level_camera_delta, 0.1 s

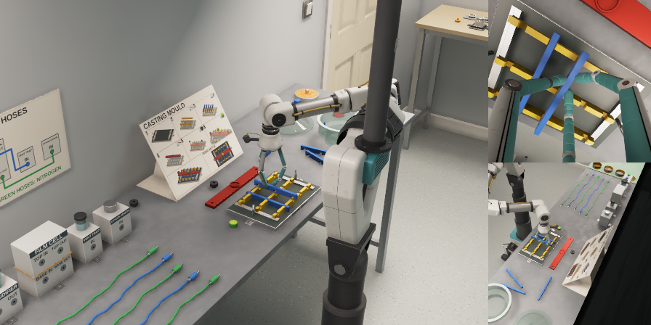R 87 1237 1967, -3 100 -4, 56 5 82, 15, tips 0 -11 201, 14 6 199, -14 6 199. Base. Camera 1298, 0 51 86, 100 0 0

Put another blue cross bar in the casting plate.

R500508501500501500486t500515495i498489498m503489497 B500500500
